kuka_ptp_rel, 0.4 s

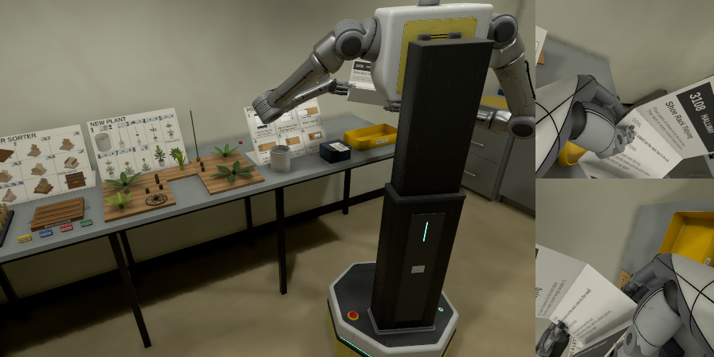R joints -4 36 -40 123 18 -18 124, 494 -71 1038, 20 98 9, 86 -13 -50, 53, tips 10 -1 134, 25 70 136, 6 68 135, -11 69 132. L joints 16 49 -40 126 42 -32 107, 549 84 1102, -2 -98 -21, -93 -6 36, 0, tips 19 -51 131, 25 -63 133, 6 -60 129, -11 -77 131. Torso joints 890. Base. Camera -1135 553 1530, 88 -2 -47, -5 -100 -5

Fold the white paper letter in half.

R: PTP_REL {A1 0.41, A2 0.21, A3 0.27, A4 0.47, A5 0.26, A6 -0.64, A7 0.32}
R: GRIP(20.2)
R: SET_thumb({thumb_x 1.5, thumb_y 31.7, thumb_z -1.4})
R: SET_index({index_x -1.5, index_y -15.6, index_z -5.5})
R: SET_middle({middle_x 0.0, middle_y -6.1, middle_z -3.3})
R: SET_ring({ring_x 0.0, ring_y -3.2, ring_z 0.0})
